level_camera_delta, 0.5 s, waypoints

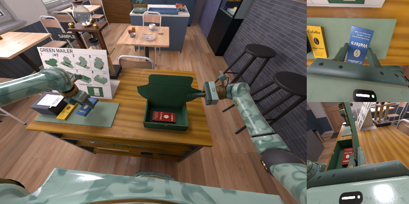R 186 395 352, -96 24 14, 12 -10 99, 2. L -366 461 329, 2 99 11, 95 1 -30, 55. Base. Head 6 53. Camera 1347, 0 80 61, 100 0 0

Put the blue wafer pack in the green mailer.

R501502500499500500498 L689474473499570499499 B500500500
